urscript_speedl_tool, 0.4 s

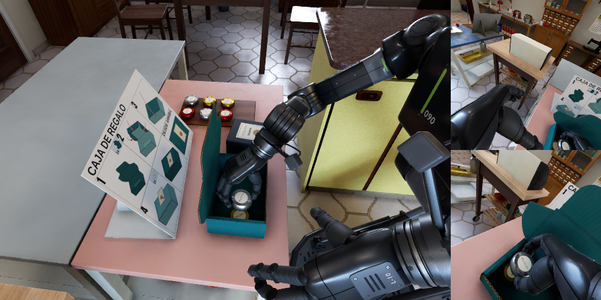R 28 582 402, 3 99 -14, -97 0 -23, 49, tips 15 15 124, 24 79 125, 6 78 125, -10 43 56, -22 42 51. L 78 351 170, -35 68 64, 75 -21 63, 96, tips 15 12 123, 21 -106 124, 4 -106 125, -13 -107 122, -28 -104 102. Base. Camera 687, -1 71 70, 100 2 0

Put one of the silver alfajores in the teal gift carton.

speedl(in_tool([-0.012, 0.005, 0.072, 0.00, 0.00, 0.00]), a=5) # right
rq_move(164) # right
set_thumb([0.000, 0.000, 0.000]) # right
set_index([0.000, 0.000, 0.000]) # right
set_middle([0.000, 0.000, 0.000]) # right
set_ring([0.000, 0.000, 0.000]) # right
set_little([0.000, 0.000, 0.000]) # right
speedl(in_tool([0.000, 0.000, 0.000, 0.00, 0.00, 0.00]), a=5) # left
rq_move(0) # left
set_thumb([0.000, 0.000, 0.000]) # left
set_index([0.000, 0.000, 0.000]) # left
set_middle([0.000, 0.000, 0.000]) # left
set_ring([0.000, 0.000, 0.000]) # left
set_little([0.000, 0.000, 0.000]) # left
set_base([0.000, 0.000, 0.000])
